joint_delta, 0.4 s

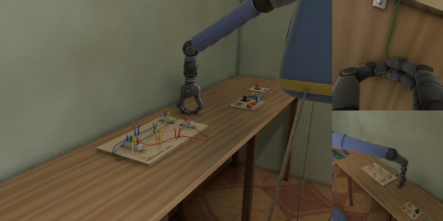R joints 78 48 -116 68 -54 5 102, 806 -557 2, 0 1 -100, 98 20 0, 0, tips 0 -12 158, 15 7 160, -15 8 160. Torso joints 898. Base. Camera -66 1033 604, 52 -80 -31, -84 -54 0

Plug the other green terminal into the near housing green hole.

R509508503514489496502500t500502499i500498499m500497499 B500500500
